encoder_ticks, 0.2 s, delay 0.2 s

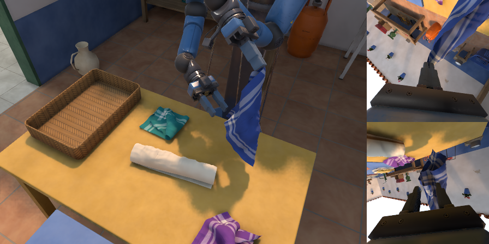R joints -20 -2 89 71 -41 -78, 512 86 177, 49 84 -25, -86 50 0, 39. L joints -29 19 114 -69 -105 81, 547 185 411, 48 77 -42, -84 26 -48, 2. Torso joints 763. Base. Camera 1155 291 810, -61 -32 -72, -48 88 2
1825,2031,3060,2859,1578,1165,39,1714,2268,3341,1257,855,2972,2,763,0,0,2048

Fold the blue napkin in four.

1718,2025,3077,2707,1791,1361,39,1714,2268,3341,1258,855,2973,0,763,0,0,2048
